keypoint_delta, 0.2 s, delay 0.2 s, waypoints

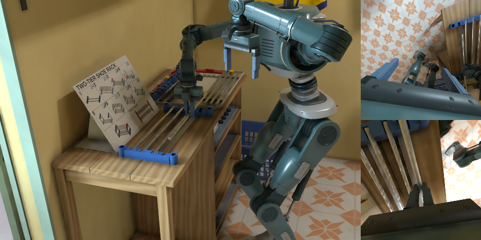R 3 713 1602, 0 100 2, 93 0 -36, 11. L 174 432 1294, 1 100 0, -62 0 78, 110. Base. Camera 784, -2 42 91, 100 5 0

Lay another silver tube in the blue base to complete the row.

R483506455506499488487499496 L500500500 B499500500
